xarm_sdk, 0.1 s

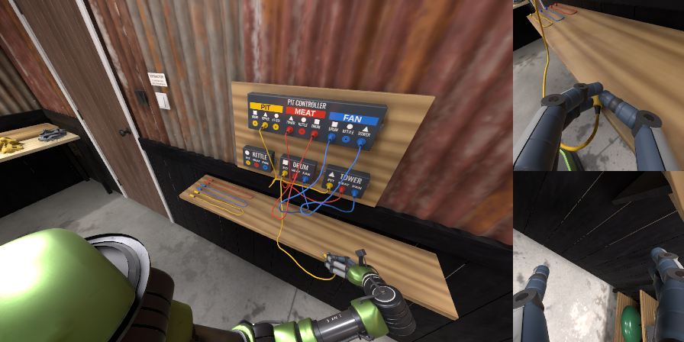R 383 -245 737, 85 -24 -47, 23 -63 74, 126, tips 0 -75 146, 12 74 147, -12 74 147. L 548 -49 878, 43 77 -47, 76 -59 -28, 0, tips 0 9 145, 12 -3 145, -12 -12 147. Base. Head 27 34. Camera 110 39 1515, 73 38 -57, 46 -89 0
right.set_servo_cartesian([382.7, -245.3, 737.2, 122.4, -28.8, 57.0])
right.set_gripper_position(850)
right.move_thumb(0.0, -74.9, 145.6)
right.move_index(11.5, 73.7, 146.7)
right.move_middle(-11.5, 73.7, 146.7)
left.set_servo_cartesian([547.8, -49.0, 877.7, -149.0, -56.8, 25.3])
left.set_gripper_position(0)
left.move_thumb(0.0, 8.9, 145.1)
left.move_index(11.5, -2.9, 145.0)
left.move_middle(-11.5, -12.1, 146.6)
base.move(0.0, 0.0, 0.0)
head.move(27.4, 34.4)

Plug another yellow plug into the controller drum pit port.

right.set_servo_cartesian([382.7, -245.1, 737.3, 122.3, -28.7, 57.0])
right.move_thumb(0.0, -74.8, 145.6)
right.move_index(11.5, 73.6, 146.8)
right.move_middle(-11.5, 73.6, 146.8)
left.set_servo_cartesian([547.8, -48.9, 877.1, -149.0, -56.7, 25.2])
left.move_thumb(0.0, 5.1, 143.8)
left.move_index(11.5, -3.1, 144.8)
left.move_middle(-11.5, -5.7, 144.5)
